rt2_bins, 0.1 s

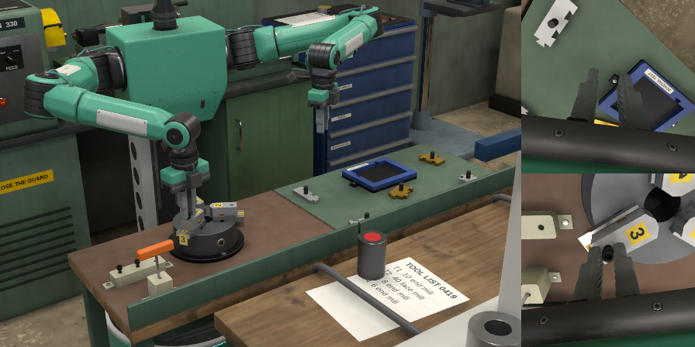R 694 -200 127, 0 0 -100, -27 96 0, 12. L 501 293 183, -1 0 -100, -59 81 0, 20. Camera 2175 -732 937, -82 40 -42, 45 89 -3

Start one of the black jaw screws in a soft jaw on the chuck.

0 128 128 128 128 128 128 235 128 128 128 128 128 128 209
